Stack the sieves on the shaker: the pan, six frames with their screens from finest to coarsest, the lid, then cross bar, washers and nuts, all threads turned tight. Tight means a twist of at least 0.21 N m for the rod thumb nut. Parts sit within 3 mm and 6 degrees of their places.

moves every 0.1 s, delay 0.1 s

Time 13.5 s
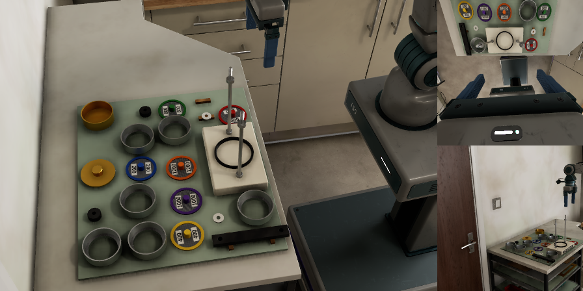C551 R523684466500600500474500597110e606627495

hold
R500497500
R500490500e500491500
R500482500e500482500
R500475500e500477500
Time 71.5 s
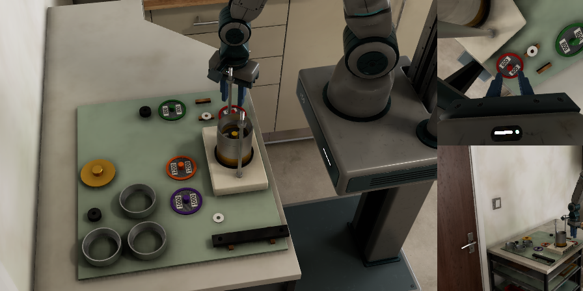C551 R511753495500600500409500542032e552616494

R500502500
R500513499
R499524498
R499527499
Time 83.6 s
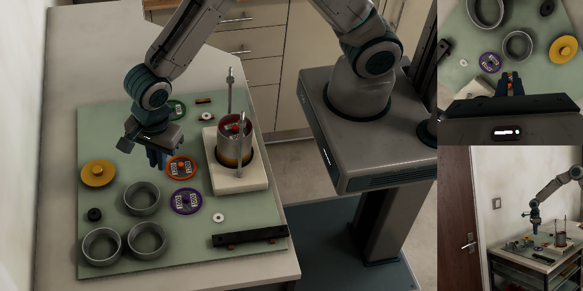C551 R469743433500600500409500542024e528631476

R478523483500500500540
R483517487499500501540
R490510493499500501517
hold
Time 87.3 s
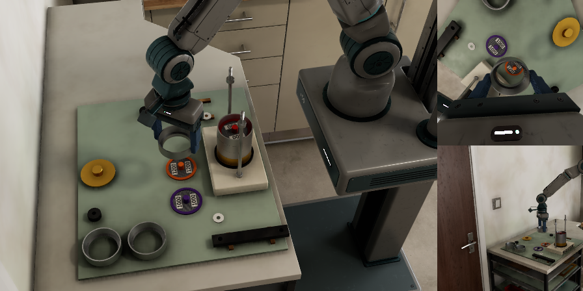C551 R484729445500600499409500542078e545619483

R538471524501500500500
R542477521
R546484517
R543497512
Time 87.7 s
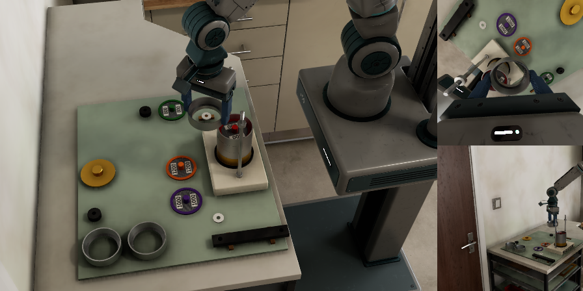C551 R501719454499600500409499542078e567611488

R536509508
R522517504
R510518501
R503512500
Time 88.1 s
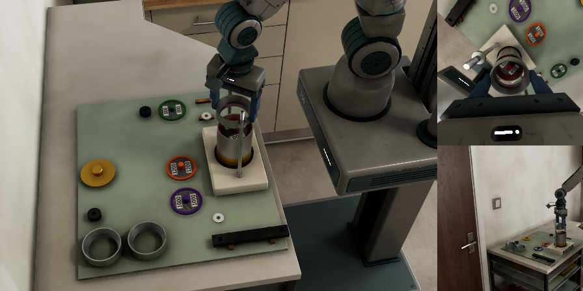C551 R512725456500600500409500542078e573610488

R501505500
hold
hold
R499508500
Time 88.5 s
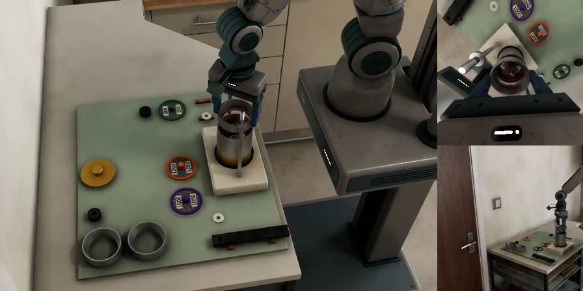C551 R512726456500600500409500542078e572611488

R498516500
R499516501
R500511501
R501505500
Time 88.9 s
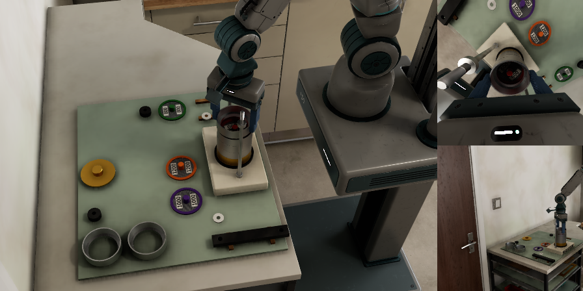C551 R511732457500600500409500542078e567611487

hold
R499500500
hold
R500500500500500500520
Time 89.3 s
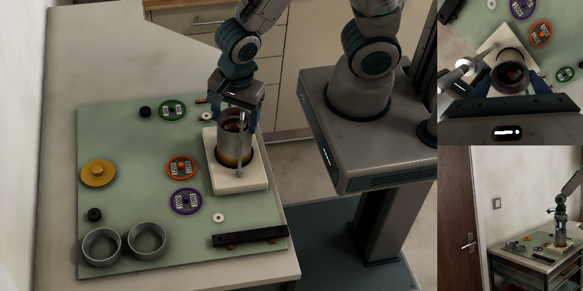C551 R511732456500600500409500542078e567612487

hold
hold
hold
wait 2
R500490501
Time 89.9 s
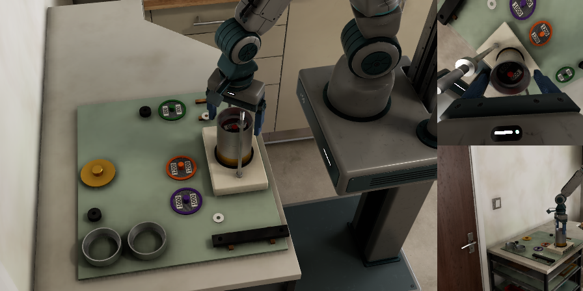C551 R511732456500600500409500542098e567612487

R499478501
R494469503
R487467506
R475477511
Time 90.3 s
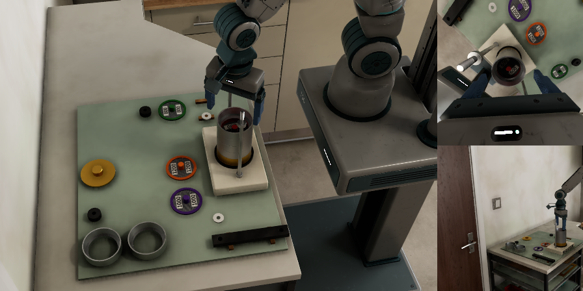C551 R510723457500600500409500542098e572610488

R465491516
R458506521
R457516524500500500460
R460522529500500500460
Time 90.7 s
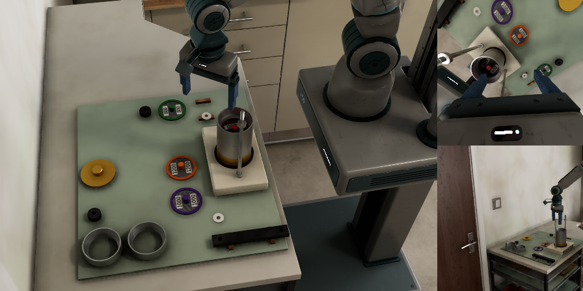C551 R493721466500600500409500542086e561613490

R465525533500500500460
R470527537500500501474
R476528539
R480529541
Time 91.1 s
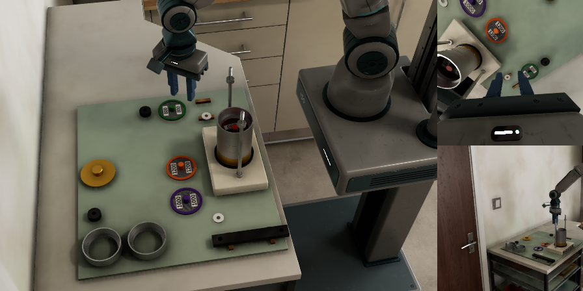C551 R481731478500600500409500542031e550617493

R483530541
R485532538
R488534533
R492530521
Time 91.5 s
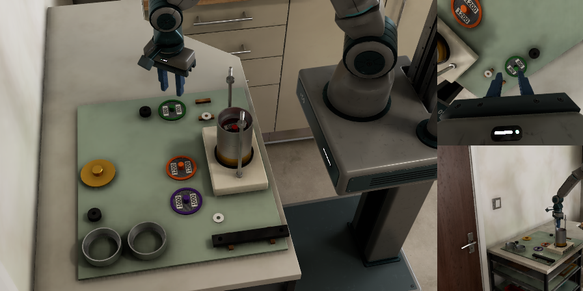C551 R473744494500600500409500542031e538623499

R496524510
R499513503
hold
hold
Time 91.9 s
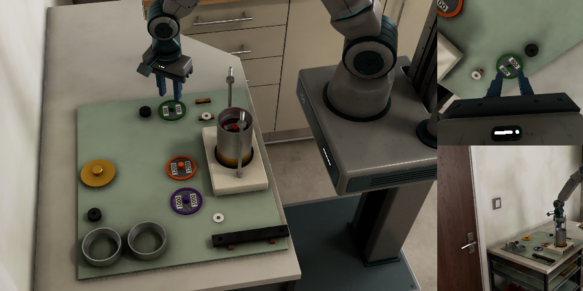C551 R472753499500600500409500542031e531628502

hold
R500512499
R501524499
R501529499
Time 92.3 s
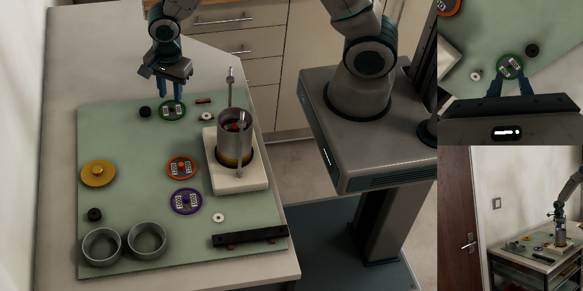C551 R472757499500600500409500542031e528630502

R500523500
R500513500
hold
R500500500
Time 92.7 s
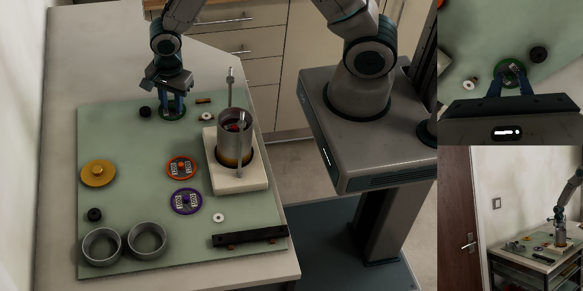C551 R472764498500600500409500542031e524633502

R500500500500500500468
R500500500
hold
hold
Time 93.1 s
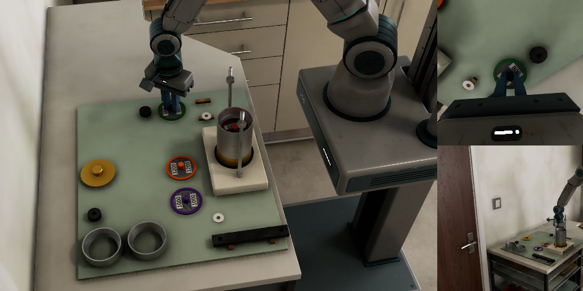C551 R472764498500600500409500542013e524634502

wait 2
R500489500
R501476499
R503462495
R505454490
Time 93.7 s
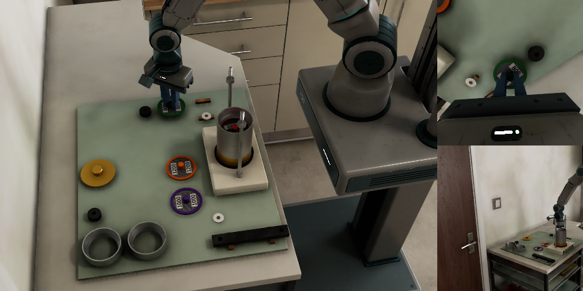C551 R472759498500600500409500542013e527631502

R509453481
R514456472
R518464463
R520470458
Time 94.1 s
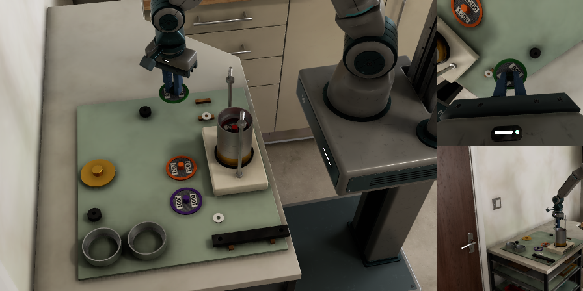C551 R477738489499600500409499542013e544620496

R521474455
R521475455
R522475455
R524476457
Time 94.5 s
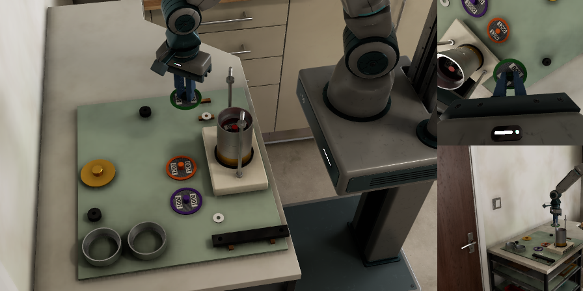C551 R486727470499600500409499542013e555615490

R530478461
R536482469
R540489483
R541498496
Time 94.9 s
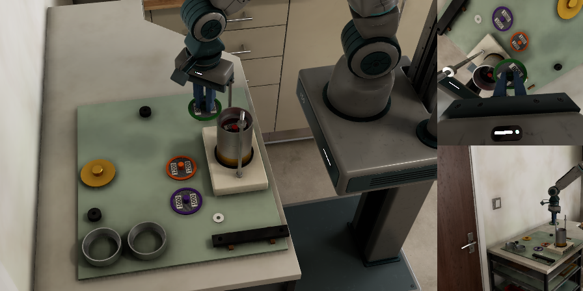C551 R499719456499600500409499542013e568611488

R532506503
R521511503
R509509502
hold
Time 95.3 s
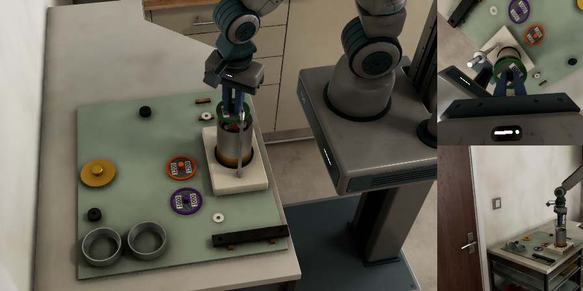C551 R511721456500600500409500542013e575610488

hold
hold
R500509500
R500518500
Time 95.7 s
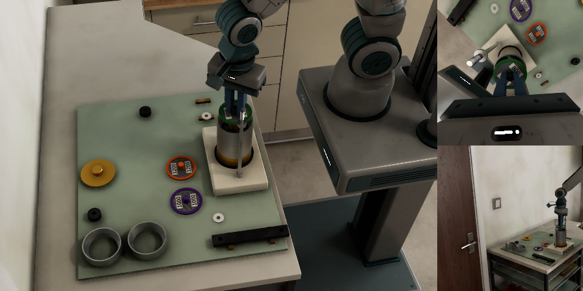C551 R511722457500600500409500542013e575610488

R500521500
R499518500
R500513500
R500509500
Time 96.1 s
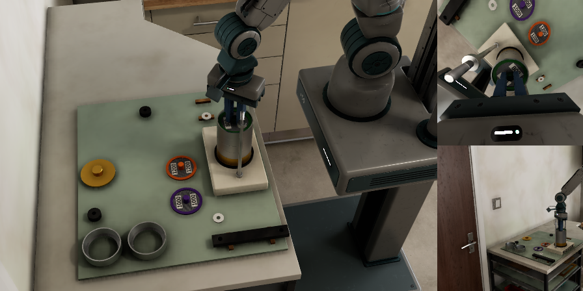C551 R511730457500600500409500542013e568611487

hold
R500502500
hold
hold
R500500500500500500516
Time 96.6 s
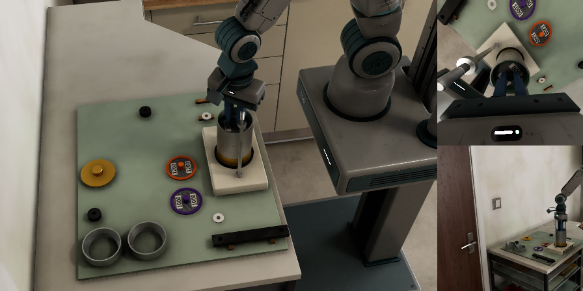C551 R511732457500600500409500542013e567611487

hold
hold
hold
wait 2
R500490500
